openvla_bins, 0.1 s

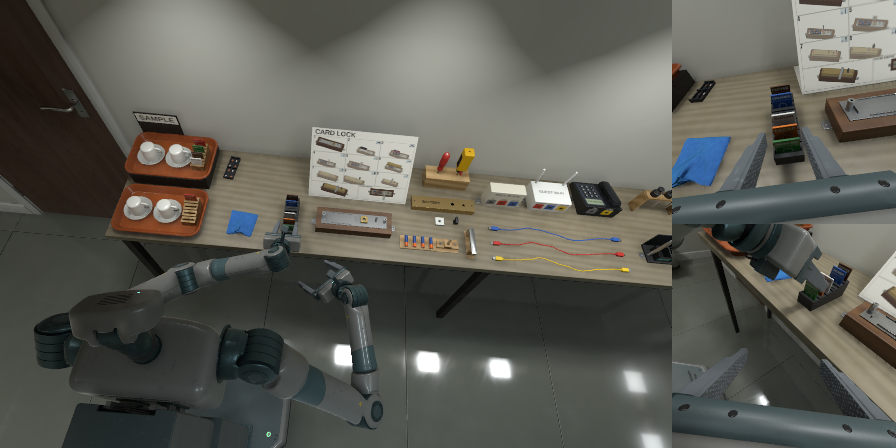R -80 188 1475, -54 -18 82, 74 -57 36, 118. L -190 4 1533, 2 -43 90, 100 9 3, 57. Base. Camera 1427, 6 -49 -87

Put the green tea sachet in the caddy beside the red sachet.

128 128 128 128 128 128 236 128 128 129 128 128 127 114 128 128 128
